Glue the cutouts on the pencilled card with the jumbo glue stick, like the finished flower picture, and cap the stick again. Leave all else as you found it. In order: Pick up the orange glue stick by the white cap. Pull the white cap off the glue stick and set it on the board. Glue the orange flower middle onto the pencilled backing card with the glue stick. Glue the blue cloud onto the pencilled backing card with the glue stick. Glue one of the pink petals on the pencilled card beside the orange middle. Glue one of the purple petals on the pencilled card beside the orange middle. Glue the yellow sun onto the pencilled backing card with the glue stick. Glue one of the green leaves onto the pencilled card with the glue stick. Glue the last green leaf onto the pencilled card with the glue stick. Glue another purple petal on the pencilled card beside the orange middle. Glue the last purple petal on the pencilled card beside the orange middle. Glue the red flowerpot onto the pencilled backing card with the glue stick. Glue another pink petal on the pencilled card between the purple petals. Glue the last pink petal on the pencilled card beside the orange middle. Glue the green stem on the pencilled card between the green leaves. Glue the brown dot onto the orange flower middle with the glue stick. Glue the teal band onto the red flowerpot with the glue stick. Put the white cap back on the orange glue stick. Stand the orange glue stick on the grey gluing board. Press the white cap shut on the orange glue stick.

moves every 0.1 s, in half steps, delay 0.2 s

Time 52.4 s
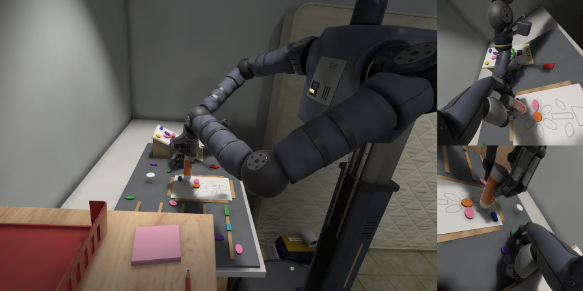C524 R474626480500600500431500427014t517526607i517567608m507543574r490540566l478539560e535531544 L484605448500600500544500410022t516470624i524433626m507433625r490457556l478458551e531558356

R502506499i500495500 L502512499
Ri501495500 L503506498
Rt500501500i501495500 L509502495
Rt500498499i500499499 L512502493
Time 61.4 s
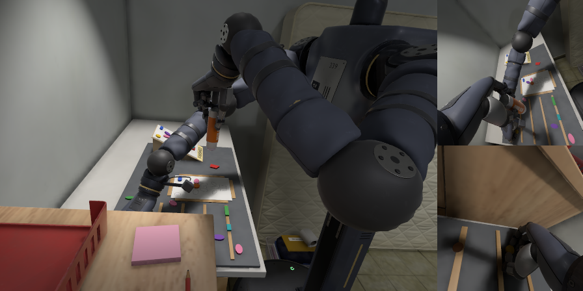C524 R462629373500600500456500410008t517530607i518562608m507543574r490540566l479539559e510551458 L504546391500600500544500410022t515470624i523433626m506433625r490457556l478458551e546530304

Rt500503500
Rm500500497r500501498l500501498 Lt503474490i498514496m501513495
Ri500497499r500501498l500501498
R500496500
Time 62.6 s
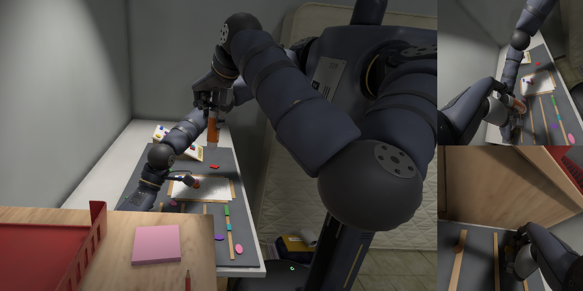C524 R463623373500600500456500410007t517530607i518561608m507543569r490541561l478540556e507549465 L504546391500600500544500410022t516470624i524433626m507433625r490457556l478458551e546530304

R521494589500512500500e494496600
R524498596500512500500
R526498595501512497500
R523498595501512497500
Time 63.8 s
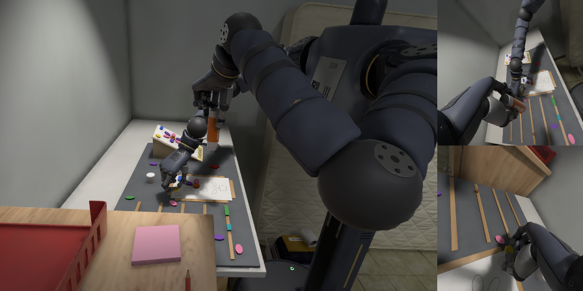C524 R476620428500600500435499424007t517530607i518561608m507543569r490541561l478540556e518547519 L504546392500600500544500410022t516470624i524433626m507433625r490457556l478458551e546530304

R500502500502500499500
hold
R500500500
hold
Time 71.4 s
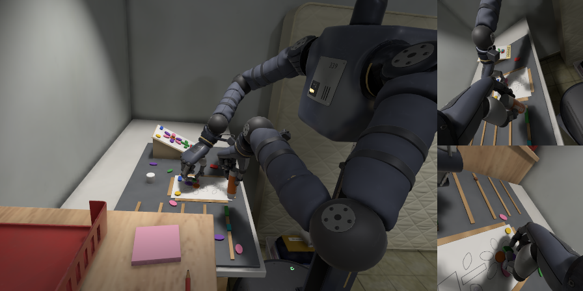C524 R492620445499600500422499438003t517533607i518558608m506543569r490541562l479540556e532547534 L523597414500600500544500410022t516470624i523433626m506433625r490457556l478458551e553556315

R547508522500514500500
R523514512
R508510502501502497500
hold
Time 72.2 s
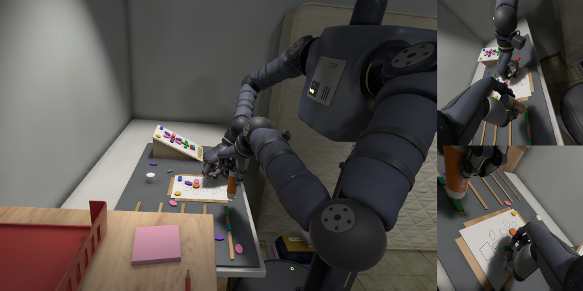C524 R508622453500600500412500452003t517533607i518558608m506543569r490541562l479540556e542547540 L523597414500600500544500410022t516470624i523433626m506433625r490457556l478458551e553556315

R500506500501504497500
R499514503503510494500
R499520503503510494500
R498522501503506496500
R500518500
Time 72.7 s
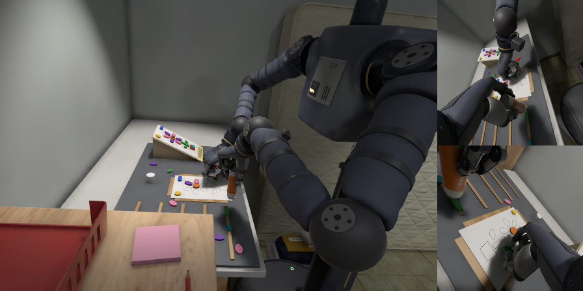C524 R508623453502600501411503455003t517533607i518558608m506543569r490541562l479540556e542548540 L523597414500600500544500410022t516470624i523433626m506433625r490457556l478458551e553556315

R500512500502502499500
R500506500
Rt500502499i500498500
Rt500501500i500499500
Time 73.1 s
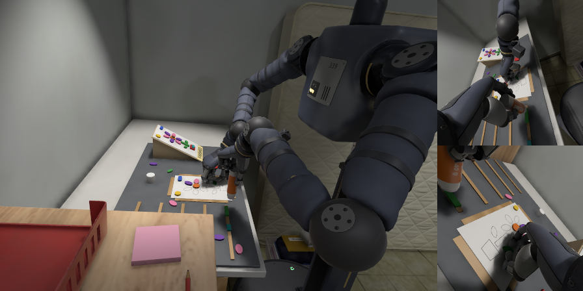C524 R508627453505600502409505458003t517533607i518558608m506543569r490541562l479540556e542550538 L523597414500600500544500410022t516470624i523433626m506433625r490457556l478458551e553556315

R500498500t500499500i500501500
Rt500497500i500503500
R500494500t500499500i500501500
R500484500t500496500i499507500m500500502r500500502l500500501
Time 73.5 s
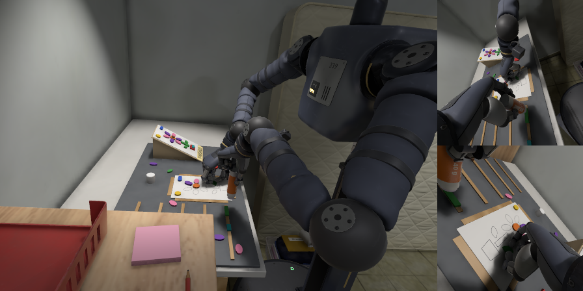C524 R508627453505600503409505458003t517533607i518558608m506543569r490541562l479540556e542551538 L523597414500600500544500410022t516470624i523433626m506433625r490457556l478458551e553556315

R498476501m500500504l500500502
R493468504500504500500m500500502
R483464507500510500500m500500503r499500502l500500502
R466476512498520501500
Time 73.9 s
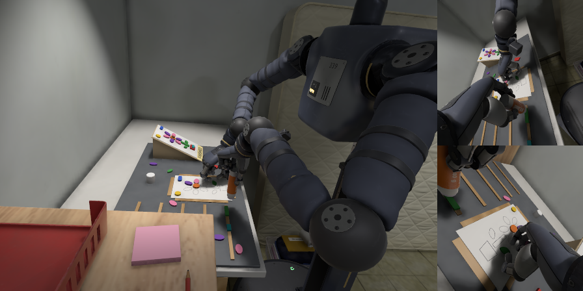C524 R508623454505600503409505459011t517528607i518565608m506543572r490541563l478540557e541549539 L523597414500600500544500410022t516470624i523433626m506433625r490457556l478458551e553556315

R453490518499530503500
R446498519501534502500r500499501l500499501
R445498520501536502500
R443498521499536503500e482506485
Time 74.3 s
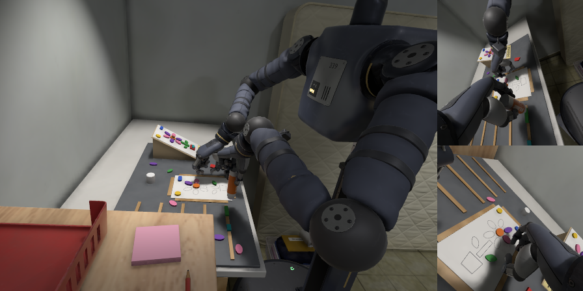C524 R498619457504600501402504478012t518528607i517566608m506543574r490541565l478540559e540549538 L523597414500600500544500410022t516470624i523433626m506433625r490457556l478458551e553556315

R443498521499536503500l501500500 L499500503
R445498520501536502500 L496500509
R445498520501534502500 L490500519
R445498520501534502500 L481502540
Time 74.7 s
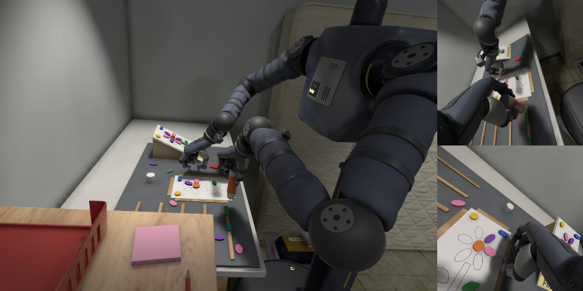C524 R485619462503600500400503506012t518528607i517566608m506543574r490540566l479539559e536551534 L522597415500600500544500410022t516470624i523433626m506433625r490457556l478458551e552557316

R445498520501536502500 L472504560e456510557
R443498521499536503500 L464504575
R443500521499534503500 L459504583
R451506519501530502500 L466510574
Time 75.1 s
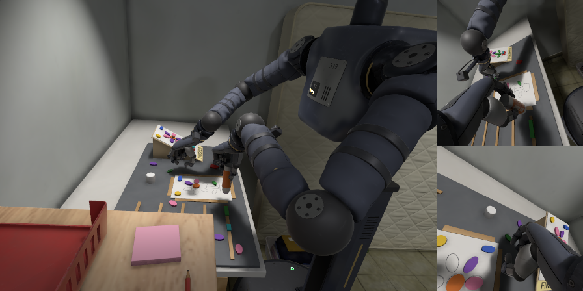C524 R474618465502600500405502530012t517528607i517566608m506543574r490540566l479539559e533553531 L517598425500600500544500410022t516470624i523433626m506433625r490457556l478458551e546558323

R462512514501526502500 L475516558
R479520507501514502500 L485520531
R494522501 L496520509
R500516500 L502514499
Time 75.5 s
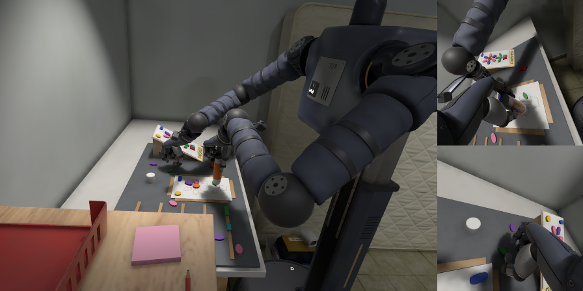C524 R464620469500600499413501549012t517528607i517566608m506543574r490540566l479539559e530556525 L511601440500600500544500410022t516470624i523433626m506433625r490457556l478458551e538561339

Re497496499 L502504499
hold
hold
hold
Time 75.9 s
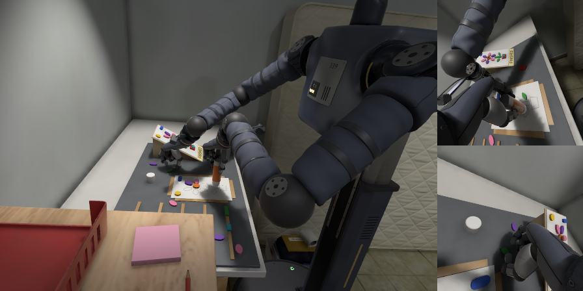C524 R464623469500600500413500550012t517528607i517566608m506543574r490540566l479539559e530557523 L510603440500600500544500410022t516470624i523433626m506433625r490457556l478458551e539562340

hold
R501512502 L499506498
R499524503 L499514498
R498526501 L499520498
R500520500t500504500i500496500 L501520497
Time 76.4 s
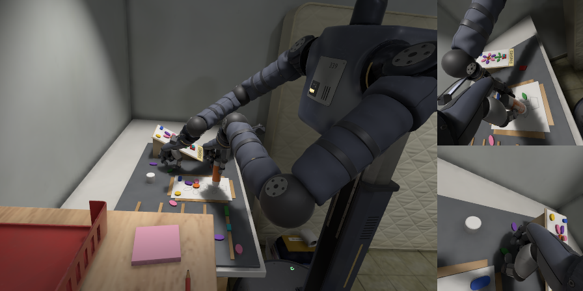C524 R464625470500600500413500550012t517528607i517566608m506543574r490540566l479539559e530558523 L510604440500600500544500410022t516470624i523433626m506433625r490457556l478458551e540562340

R502512499t500505500i501495500 L501516497
R500504500i501495500 L499512498
Ri501495500 L498506497
R500500500t500501500i500495500 L498504492
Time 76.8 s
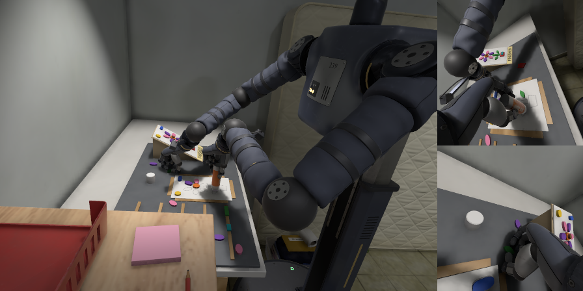C524 R464629470500600500413500549006t518532607i518562608m506543574r490540566l479539559e530559522 L510608439500600500544500410022t516470624i523433626m506433625r490457556l478458551e541564340

Rt500502500i500495500 L495504487
Rt500499499i500499499 L496502484
Rt500500498m500501498r500500498l500500498 L498490488
Rt500501498i500497498m500500497r500500497 L495476491
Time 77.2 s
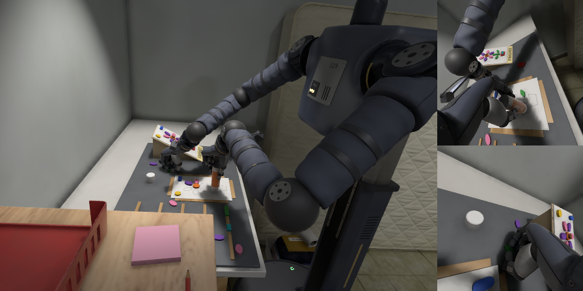C524 R464629470500600500413500549003t517533607i518558609m506543574r490540566l479539559e530559522 L509608438499600501544501410022t516470624i523433626m506433625r490457556l478458551e541563338

Rt500503499i500497499m500500497l500500497 L486464483
Rm500500497r500501498 L476462465
R500496500t500502500r500501498 L458472441
R500494500 L441482420
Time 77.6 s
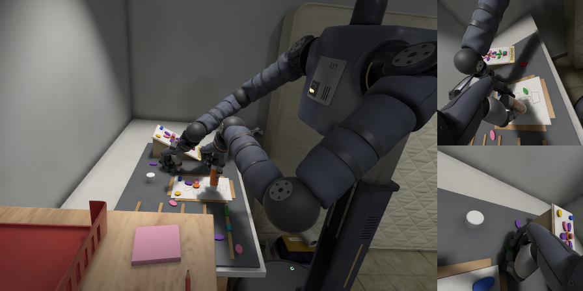C524 R464629470500600500413500549003t517532606i518558608m506543571r490540563l478539557e530559522 L508604435499600500544500410022t516470624i523433626m506433625r490457556l478458551e540561336

R500490500 L436488410
R500484500 L436488410
R500476500 L439488415
R505474497 L446490425
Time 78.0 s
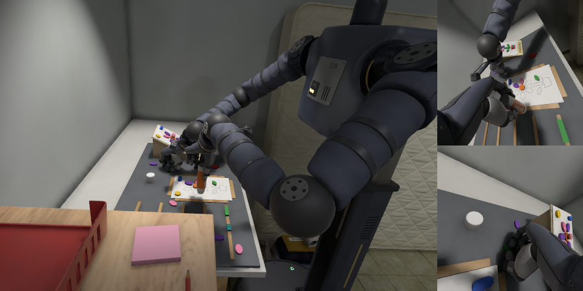C524 R464627470500600500413500549003t517533606i518558608m506544569r490541561l478539556e530558522 L496599419500600500544500410022t516470624i523433626m506433625r490457556l478458551e541553325

R527476483500498500500 L461494446
R552480466500496500500e504502503 L475496468
R572490453500492500500e508510498 L490496487
R584496446500492500500e510520490 L500498496
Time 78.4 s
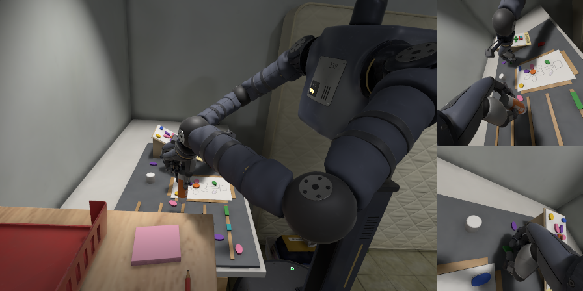C524 R468622467500600500413500549003t517533606i518558608m506544569r490541561l478539556e531557524 L484597402500600500544500410022t516470624i523433626m506433625r490457556l478458551e542548317

R589498443500492500500e513526481 L502500499e496494497
R590498440500492500500e512528477
R588498441502492499500
R588498441502490499500
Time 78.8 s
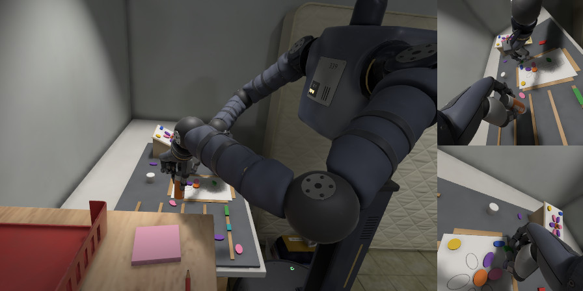C524 R484620457499600500410500544003t517533606i518558608m506544569r490541561l478539556e533561522 L483597401500600500544500410022t516470624i523433626m506433625r490457556l478458551e542547317

R580498446500492500500
R570502454499494498500
R547508469499496498500
R522512486500498500500
